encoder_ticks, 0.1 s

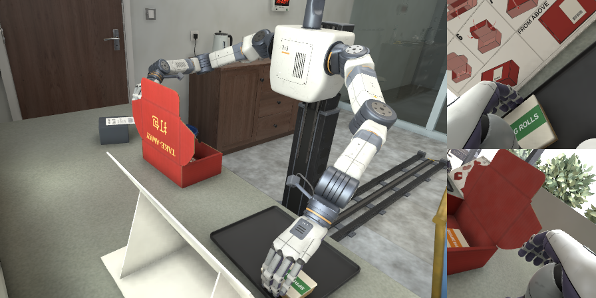R joints 40 58 -40 92 102 -35 -38, 636 -270 943, 36 34 -87, 65 58 50, 65, tips 15 7 124, 21 86 125, 4 86 125, -13 87 122, -27 89 109. L joints 64 44 -59 33 82 -41 -26, 724 538 829, 7 7 -100, -100 6 -7, 80, tips 15 1 125, 21 -95 126, 4 -94 126, -12 -97 122, -28 -97 106. Torso joints 677. Base. Camera 1162 823 1366, -58 -69 -44, -78 62 6
2505,2712,1589,3092,3205,1654,1612,65,15,7,124,21,86,125,4,86,125,-13,87,122,-27,89,109,2778,2545,1378,2418,2985,1577,1756,80,15,1,125,21,-95,126,4,-94,126,-12,-97,122,-28,-97,106,677,0,0,2048

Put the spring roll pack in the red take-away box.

2505,2712,1589,3092,3205,1653,1612,65,15,7,124,21,86,125,4,86,125,-13,87,122,-27,89,109,2778,2545,1377,2418,2984,1577,1757,73,15,-3,125,21,-91,126,4,-89,126,-12,-93,122,-28,-92,108,677,0,0,2048
